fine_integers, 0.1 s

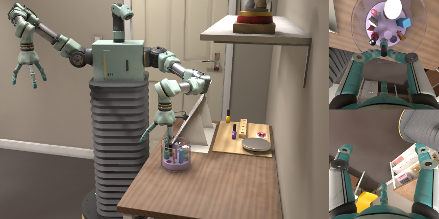R 355 -383 328, 0 0 -100, 0 100 0, 142, tips 0 -82 147, 71 41 147, -71 41 147. L 567 253 113, 2 1 -100, 84 54 2, 73, tips 0 16 146, 13 -8 146, -89 -51 135. Base. Camera 1986 242 730, -95 1 -31, 0 100 1
35451,-38281,32810,-5,-31400,-37,14210,0,-8181,14668,7069,4079,14675,-7069,4080,14674,56720,25319,11293,14951,27481,256,7272,0,1574,14643,1257,-826,14632,-8870,-5097,13537,0,0,0

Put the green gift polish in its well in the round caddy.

35466,-38258,32816,-1,-31412,-30,14210,0,-8180,14669,7068,4079,14675,-7068,4079,14675,56757,25342,10665,14945,27483,261,5801,0,1135,14456,850,-232,14377,-8824,-5075,13562,1,-3,0
